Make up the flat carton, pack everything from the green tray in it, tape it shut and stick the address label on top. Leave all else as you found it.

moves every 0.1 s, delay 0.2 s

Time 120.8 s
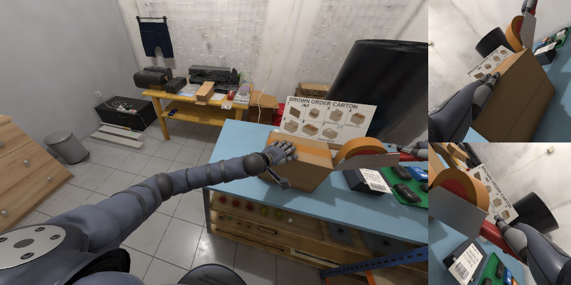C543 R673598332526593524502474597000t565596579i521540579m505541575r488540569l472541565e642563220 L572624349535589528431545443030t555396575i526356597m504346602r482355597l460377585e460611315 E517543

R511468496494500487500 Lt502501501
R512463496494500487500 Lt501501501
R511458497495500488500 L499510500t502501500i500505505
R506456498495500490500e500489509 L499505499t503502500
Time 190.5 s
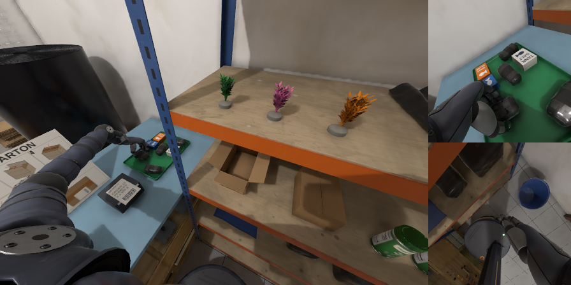C543 R598650213417547529547588492030t556604574i527644597m504653602r482645597l460622585e617535164 L403652388510598483453490413040t516484625i521429625m504429625r487431622l473428610e392589299 E517543

Lt500477495i499513497m500507498l500502500
hold
hold
hold
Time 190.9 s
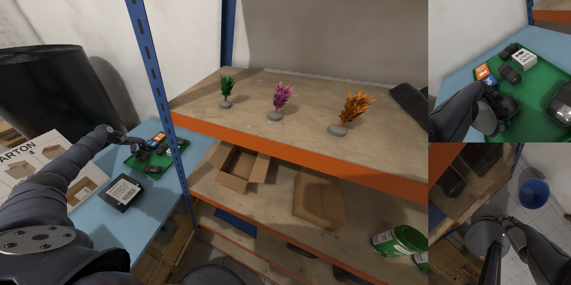C543 R598650213417547529547588492030t556604574i527644597m504653602r482645597l460622585e617535165 L403652388510598483453490413037t516481624i521429625m504429625r487430622l473432610e392589299 E517543

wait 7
L500492500
L500483500t499478494
L500470500
L500460498500501500500
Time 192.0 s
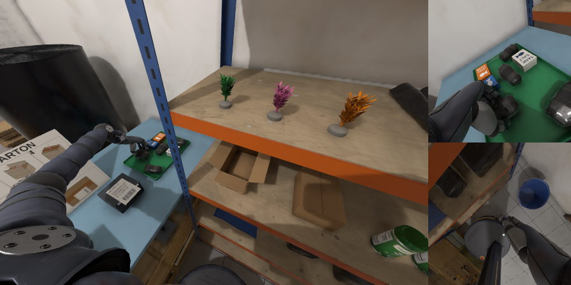C543 R598650213417547529547588492030t556604574i527644597m504653602r482645597l460622585e617535164 L403650388510598483453490413037t516481624i521429625m504429625r488430622l472433610e391589299 E517543

L500454496499502501500
L499451495498502501500e490476499
L499450494497502501500e493479500
L499451493497503502500e496483501
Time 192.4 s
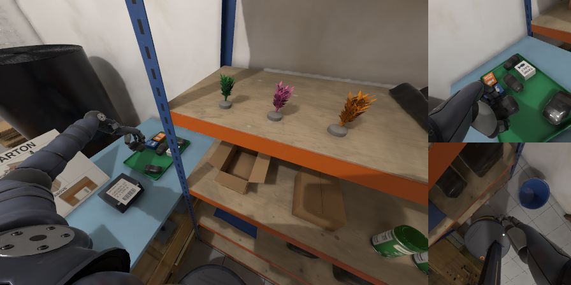C543 R598650213417547529547588492030t556604574i527644597m504653602r482645597l460622585e617535165 L403632387509598482451489413037t516481624i521429625m504429625r488430622l472433610e387582297 E517543

L499454490497503502500e496484501
L498457487497503501500t498478495i500512497r500505498e495485497
L497465480497502501500e490483490
L496474472497502501500
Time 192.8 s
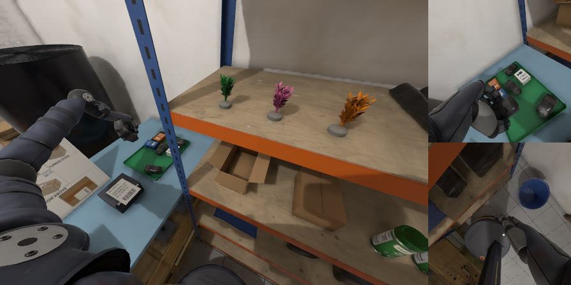C543 R598650213417547529547588492030t556604574i527644597m504653602r482645597l460622585e617535164 L402611383506597478448484416037t516481624i521429625m504429625r488430622l472433610e384574297 E517543

L493483463498502501500
L492490457498502501500r501504499
L493495453498502501500
L494497452498502501500
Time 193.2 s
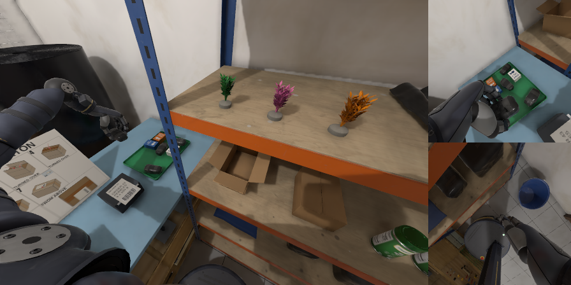C543 R598650213417547529547588492030t556604574i527644597m504653602r482645597l460622585e617535164 L400601369503597475446480418037t515481624i521429625m504429625r487430622l472433610e378563288 E517543

L493498451498502501500
L492498451498502500500
L491498451498502500500
L491499450497502501500
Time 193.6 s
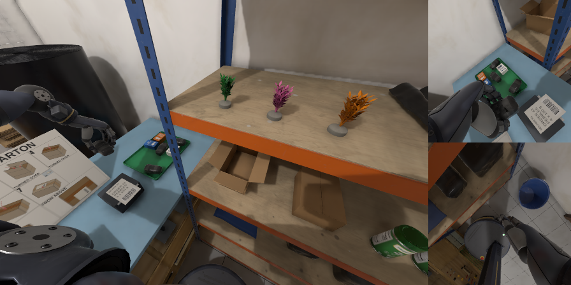C543 R598650213417547529547588492030t556604574i527644597m504653602r482645597l460622585e617535164 L397600348499596472444476421037t515481624i521429625m504429625r488430622l472433610e373537269 E517543

L491499450
L492498451498501501500
L492498451497502501500
L492498451497502501500
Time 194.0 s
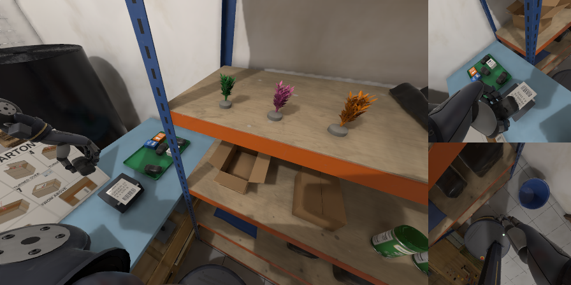C543 R599650213417547529547588492030t556604574i527644597m504653602r482645597l460622585e617535164 L394600328498595469442474423037t515481624i521429625m504429625r488430622l472433610e376525251 E517543

L492498452498502501500
L492498453498502501500e516490464
L494498462498502501500t500478495r500504499
L496499474498501501500
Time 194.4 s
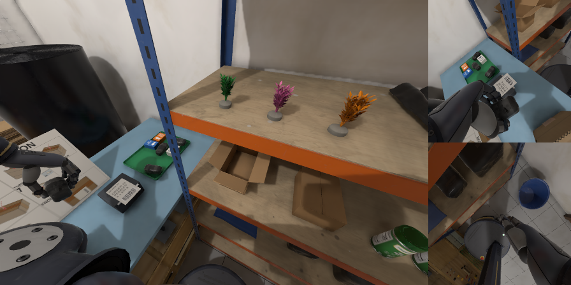C543 R598650213417547529547588492030t556604574i527644597m504653602r482645597l460622585e617535164 L390599306496594467441471425037t515481624i521429625m504429625r488430622l472433610e381520232 E517543

L498500488
L499499497
hold
hold
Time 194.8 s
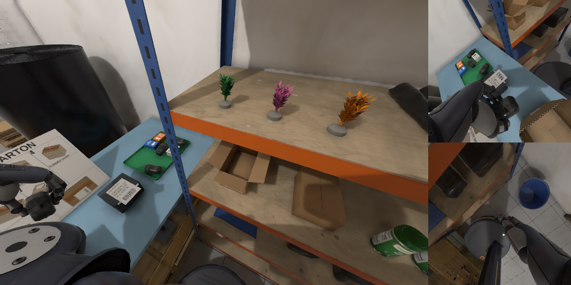C543 R598650214417547529547588492030t556604574i527644597m504653602r482645597l460622585e617535165 L388599294494593465440468427037t515481624i521429625m504429625r487430622l472433610e386517223 E517543

B499500500
B493500500
B482500500
B468500500
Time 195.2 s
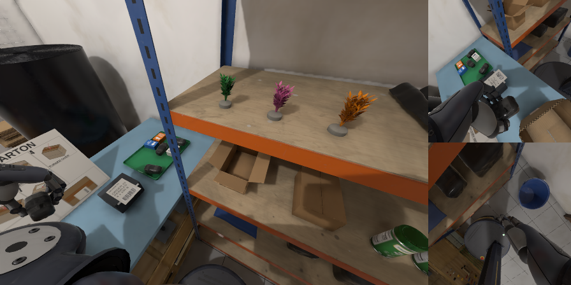C543 R598650213417547529547588492030t556604574i527644597m504653602r482645597l460622585e617535164 L388598294494593464440468427037t515481624i521429625m504429625r487430622l472433610e386517223 E517543

B457500499
B448500499
B442500499
L500500500 B439500500
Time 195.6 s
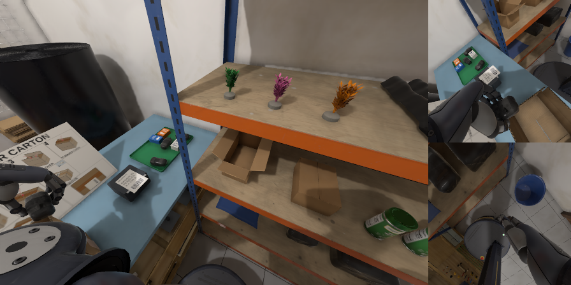C543 R598650213417547529547588492030t556604574i527644597m504653602r482645597l460622585e617535164 L388598294494593464440468427037t515481624i521429625m504429625r487430622l472433610e386517222 E517543

B439500500
B442500500
B448500499
B457500499
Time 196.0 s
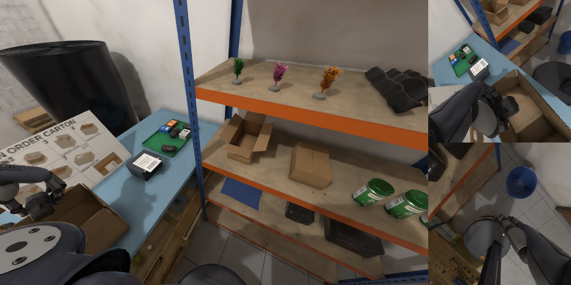C543 R599650214417547529547588492030t556604574i527644597m504653602r482645597l460622585e618535168 L388599294494593464440468427037t515481624i521429625m504429625r487430622l472433610e387517226 E517543

B469500500
B481500500
Lt501478495
hold
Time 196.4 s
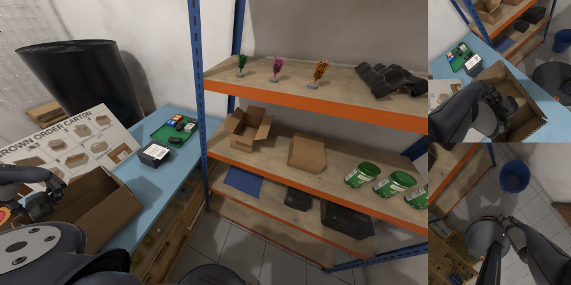C543 R599650214417547530547588492030t556604574i527644597m504653602r482645597l460622585e617535166 L388599294494593465440469427037t515481624i521429625m504429625r487430622l472433610e386518224 E517543

hold
hold
hold
hold
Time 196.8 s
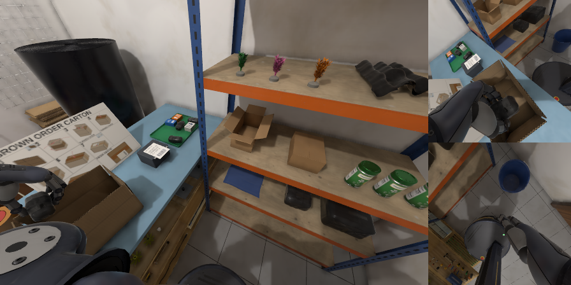C543 R598650213417547529547588492030t556604574i527644597m504653602r482645597l460622585e617535164 L388599294494593464440468427037t515481624i521429625m504429625r487430622l472433610e386517222 E517543

hold
hold
L500520499
L500541496
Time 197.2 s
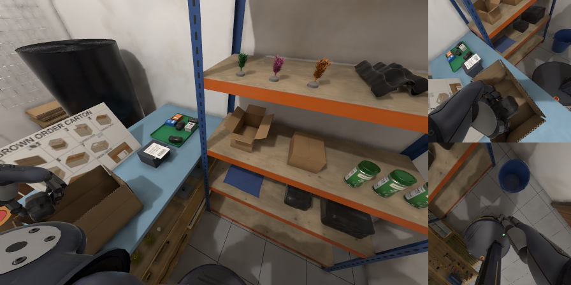C543 R598650213417547529547588492030t556604574i527644597m504653602r482645597l460622585e617535164 L388599294494593464440468427037t515481624i521429625m504429625r487430622l472433610e386517223 E517543

L499550496
L499550496
L500549495
L500547495
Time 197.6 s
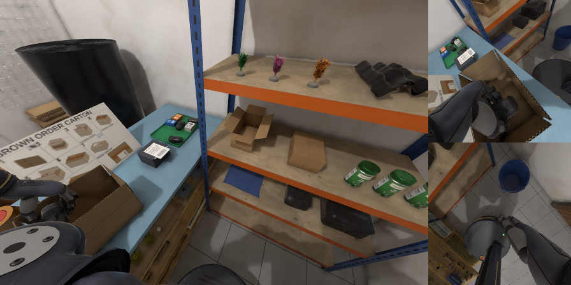C543 R599650214417547529547588492030t556604574i527644597m504653602r482645597l460622585e617535165 L388616293494593464440468427037t515481624i521429625m504429625r487430622l472433610e382522227 E517543

L500542496e489515520
L500537498
L500532499
L500528500
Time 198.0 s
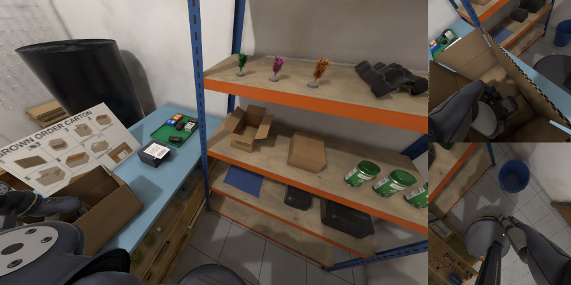C543 R598650214417547529547588492030t556604574i527644597m504653602r482645597l460622585e617535165 L388637291494593464440468427037t515481624i521429625m504429625r487430622l472433610e376529234 E517543

L501521500
L500514499
L500506499
L500501500
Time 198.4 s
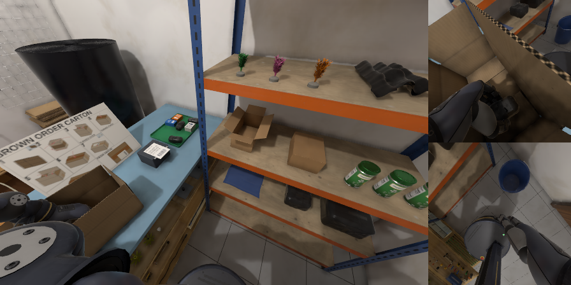C543 R599650213417547529547588492030t556604574i527644597m504653602r482645597l460622585e617535164 L388648290494593464440468427037t515481624i521429625m504429625r487430622l472433610e373535241 E517543

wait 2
Lt500489498i500506499m500503499r500502499
Lt499500500i500501500m500501500r500501500
Lt500501500i500498500m500498500r500498500l500498500
Lt500502500i500497500m500497500r500497500l500497500
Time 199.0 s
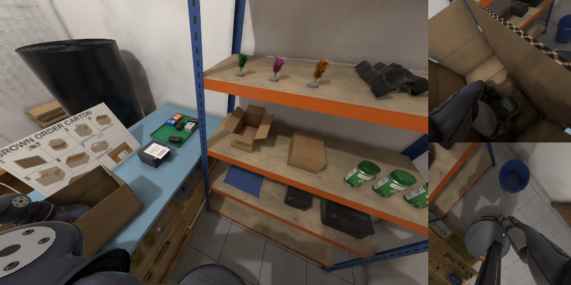C543 R598650213417547529547588492030t556604574i527644597m504653602r482645597l460622585e617535165 L388649290494593464440468427037t515482624i521429625m504429625r487430622l472433610e373536241 E517543

Lt500503500i500496500m500496500r500496500l500495500
Lt500507500i500492500m500492500r500490500l500488500
Lt500510500i500489500m500489500r500487500l501485500
Lt500508500m500491500
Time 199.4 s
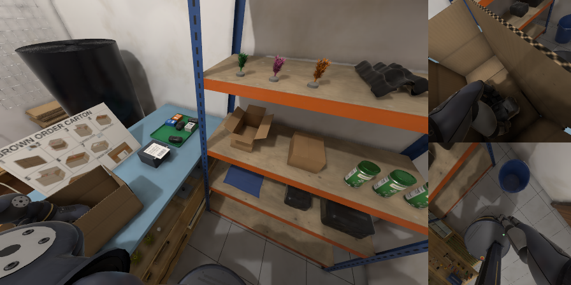C543 R598650213417547529547588492030t556604574i527644597m504653602r482645597l460622585e617535165 L388649290494593464440468427044t515485624i521426625m504426625r487427622l472430610e373536241 E517543

Lt500502500
Ll499497500
Lt500498500
hold
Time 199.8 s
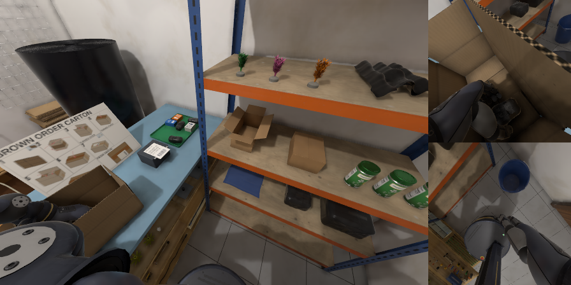C543 R598650213417547529547588492030t556604574i527644597m504653602r482645597l460622585e617535165 L388649290494593464440468427063t515493624i521415625m504415625r487414622l472413610e373536241 E517543

L500494500
L500483500
L501472500
L501464501
L500459502
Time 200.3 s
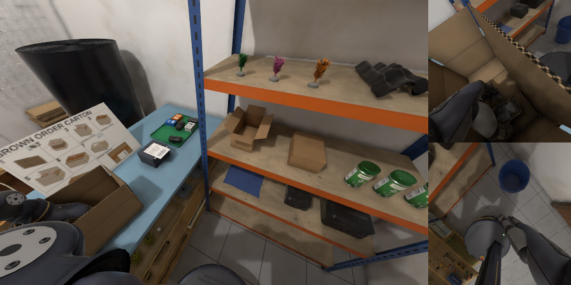C543 R599650213417547529547588492030t556604574i527644597m504653602r482645597l460622585e617535164 L388646290494593464440468427062t515492624i521415625m504415625r487414622l472412610e374534239 E517543

L500457503
L500455504
L500454505
L501454505
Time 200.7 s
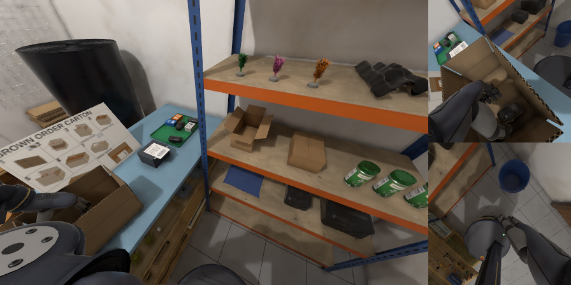C543 R598650214417547529547588492030t556604574i527644597m504653602r482645597l460622585e617535165 L388628291494593465440468427062t515492624i521415625m504415625r487414622l472412610e378527231 E517543

L501454505e512485490
L500459504
L500470503
L500482502
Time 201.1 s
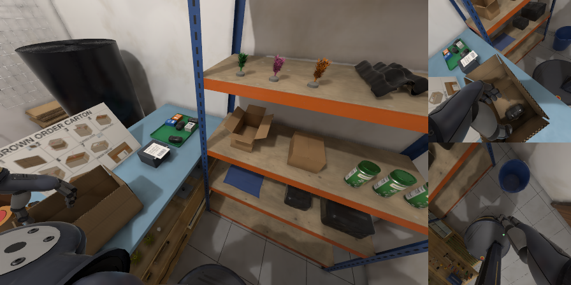C543 R598650214417547529547588492030t556604574i527644597m504653602r482645597l460622585e617535165 L388605294493593465440468427062t515492624i521415625m504415625r487414622l472412610e384520225 E517543

hold
hold
hold
L500500500
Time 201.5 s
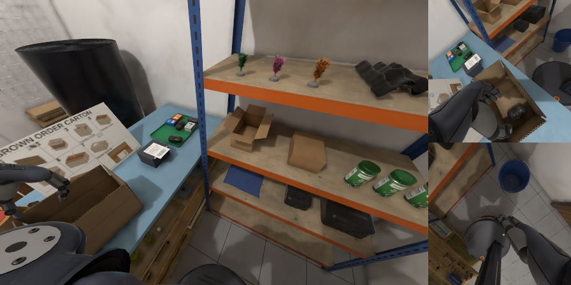C543 R598650213417547529547588492030t556604574i527644597m504653602r482645597l460622585e617535165 L388598294494593465440468427062t515492624i521415625m504415625r487414622l472412610e386518223 E517543

B503500500
B512500500
B525500500
B537500500
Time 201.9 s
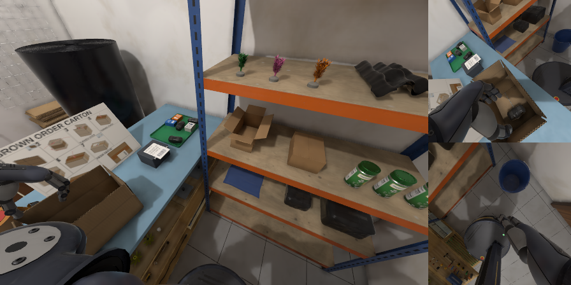C543 R599650214417547529547588492030t556604574i527644597m504653602r482645597l460622585e617535165 L388598294494593465440468427062t515492624i521415625m504415625r487414622l472412610e386518223 E517543

B547500501
B555500501
B560500501
B561500500
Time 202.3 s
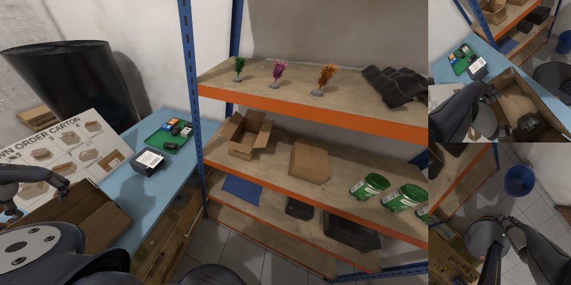C543 R598650214417547529547588492030t556604574i527644597m504653602r482645597l460622585e616535161 L388598294494593465440468427062t515492624i521415625m504415625r487414622l472412610e385518220 E517543

B560500501
B556500501
B549500501
B539500500
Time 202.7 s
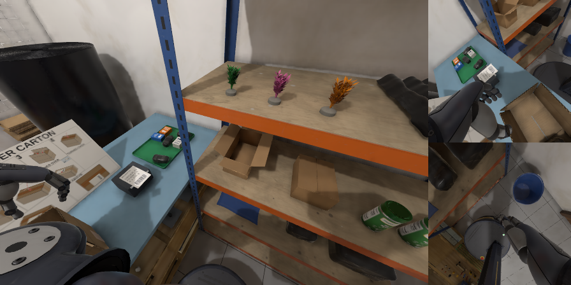C543 R598650213417547529547588492030t556604574i527644597m504653602r482645597l460622585e616535161 L388598294494593464440468427062t515492624i521415625m504415625r487414622l472412610e385518220 E517543

B527500500
B514500500
hold
hold
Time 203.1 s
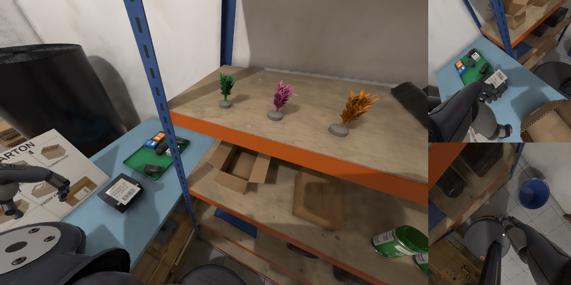C543 R598650213417547529547588492030t556604574i527644597m504653602r482645597l460622585e616535163 L388598294494593464440468427062t515492624i521415625m504415625r487414622l472412610e385518221 E517543

hold
hold
hold
Le497507497
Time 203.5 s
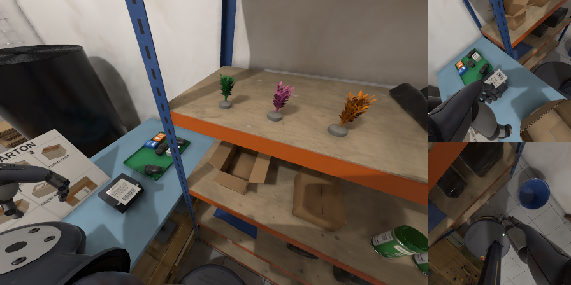C543 R599650214417547529547588492030t556604574i527644597m504653602r482645597l460622585e617535165 L388598294494593465440468427062t515492624i521415625m504415625r487414622l472412610e386518224 E517543

Le493519492
Le491528490
Le491531491
Le491532492
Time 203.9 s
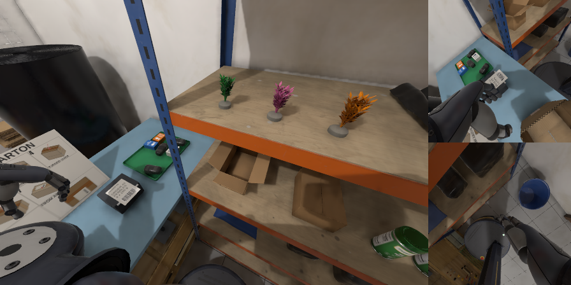C543 R598650213417547529547588492030t556604574i527644597m504653602r482645597l460622585e617535164 L388599294494593464440468427062t515492624i521415625m504415625r487414622l472412610e384522222 E517543

Le491534495
Le492534497
Le494532497
Le495533498
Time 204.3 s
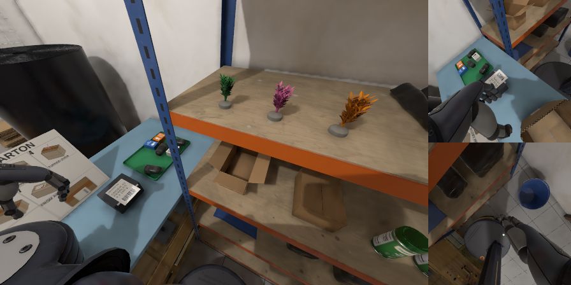C543 R598650213417547529547588492030t556604574i527644597m504653602r482645597l460622585e617535164 L388599294494593465440468427062t515492624i521415625m504415625r487414622l472412610e380536218 E517543

Le495535502
Le495535504
Le497534506
L500500500e498533507
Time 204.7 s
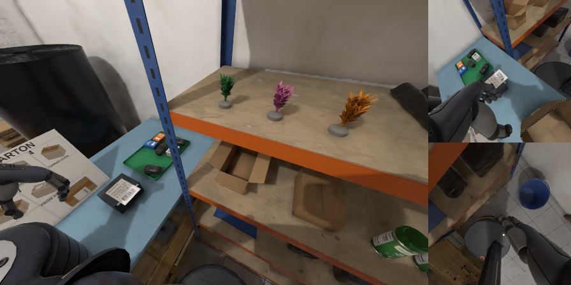C543 R598650213417547529547588492030t556604574i527644597m504653602r482645597l460622585e617535164 L388599294494593465440468427062t515492624i521415625m504415625r487414622l472412610e378551217 E517543

Le499524506
hold
hold
hold
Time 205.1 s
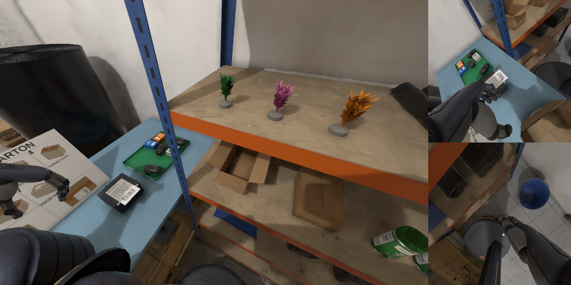C543 R598650213417547529547588492030t556604574i527644597m504653602r482645597l460622585e616535164 L388598294494593465440468427062t515492624i521415625m504415625r487414622l472412610e377564219 E517543

hold
L501500502i500499500m500499500l500499500
L505500510501499500500t500506500i500494500m500494500r501494500l500494498
L510501520502498499500i500494500m500494500
L515501532502498498500e490499526
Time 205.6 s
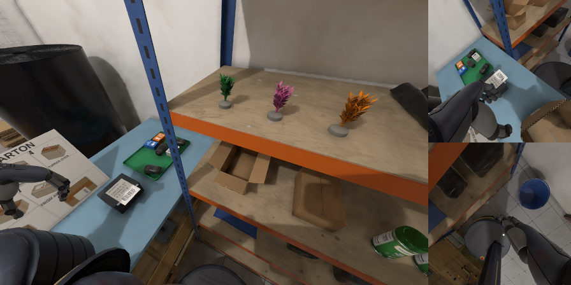C543 R598650214417547529547588492030t556604574i527644597m504653602r482645597l460622585e617535165 L388598295494593464440468427062t515492624i521415625m504415625r487414622l472412610e377565220 E517543

L520501541503497498500e489500534
L522502546504497498500e490499539
L523502546504497498500e491494538
L523501545504496498500e493493538
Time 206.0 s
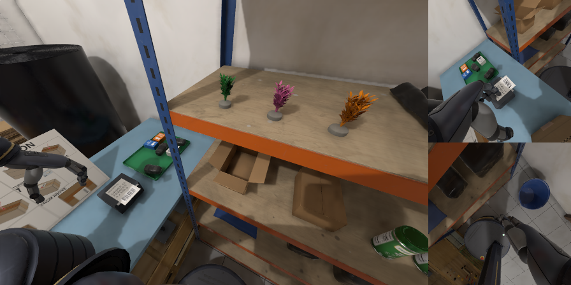C543 R598650214417547529547588492030t556604574i527644597m504653602r482645597l460622585e617535165 L395599308497594467442472424074t515498624i521409625m504409625r488408622l472407608e373564231 E517543

L523501545504496498500e496497541
L523501546504496498500
L523501546504496498500
L522502545504497499500
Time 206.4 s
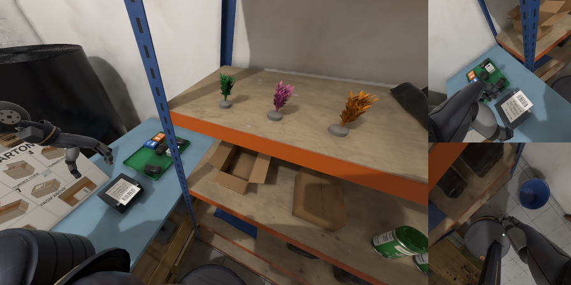C543 R598650213417547529547588492030t556604574i527644597m504653602r482645597l460622585e617535164 L404599326501596471445477420074t515498624i521409625m504409625r488408622l472407608e370562249 E517543

L522502545505497499500
L522503545505496498500
L522505545504496498500
L521509544504496498500
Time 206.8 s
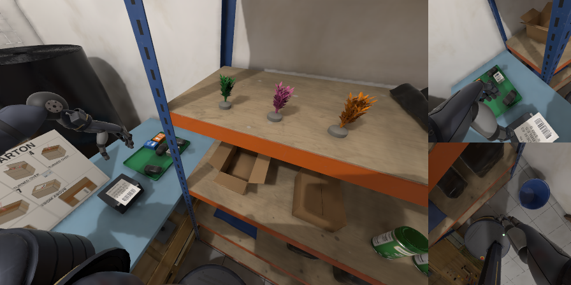C543 R598650214417547529547588492030t556604574i527644597m504653602r482645597l460622585e617535165 L415601349505597477449483416074t515498624i521409625m504409625r488408622l472407608e371559267 E517543

L521513542504496498500
L520519540504497498500
L519524539504497498500
L518527538504496498500
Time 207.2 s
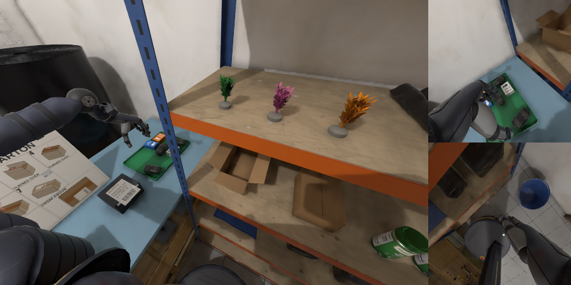C543 R598650213417547529547588492030t556604574i527644597m504653602r482645597l460622585e617535165 L425604369509598483454489412074t515498624i521409625m504409625r488408622l472407608e375556284 E517543

L518528538504496498500
L518529538504497499500e521505532
L517528537504497499500e523504531
L513522530504497499500
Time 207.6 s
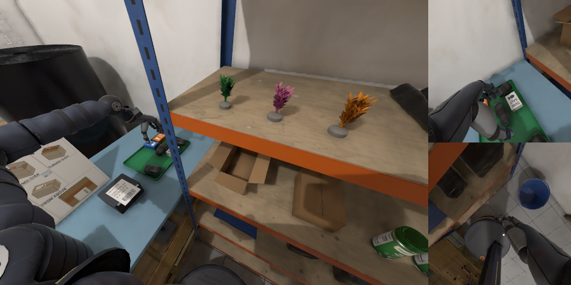C543 R598650213417547529547588492030t556604574i527644597m504653602r482645597l460622585e617535165 L434616386513598488458495410074t515498624i521409625m504409625r488408622l472407608e383558299 E517543

L509516521503498499500
L504509510
L501503503501499500500
L499500500
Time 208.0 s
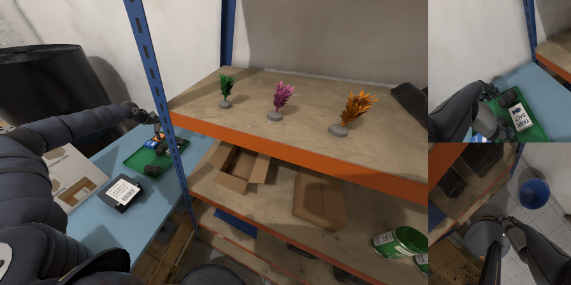C543 R598650213417547529547588492030t556604574i527644597m504653602r482645597l460622585e616535164 L440625399515599492461499408074t515498624i521409625m504409625r488408622l472407608e392560310 E517543

hold
hold
hold
L502507498t500502500i500498500m500498500r500498500l500498499
